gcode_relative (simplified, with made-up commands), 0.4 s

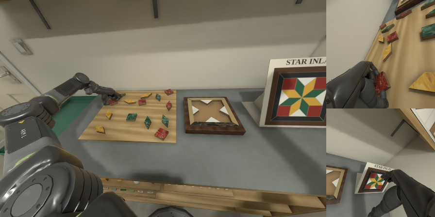R 599 -116 1229, 0 0 -100, 100 0 0, 96, tips 15 -12 123, 21 106 124, 4 106 125, -13 107 122, -28 104 102. L 389 701 853, 0 0 -100, -95 32 0, 28, tips 16 -17 107, 16 -76 108, 7 -44 71, -9 -40 63, -21 -39 57. Base. Head 36 35. Camera 134 55 1291, 58 48 -66, 58 -81 -8

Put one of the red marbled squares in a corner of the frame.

T2 G91 G1 X0.6 Y-0.2 Z12.3 A0.0 B0.0 C0.0 S12.2
T2 M100 (thumb) 0.4 -1.4 -1.0
T2 M100 (index) 0.5 1.1 -0.6
T2 M100 (middle) 0.0 -0.1 -3.0
T2 M100 (ring) -0.2 0.1 -3.5
T2 M100 (little) -0.1 -1.3 -2.1
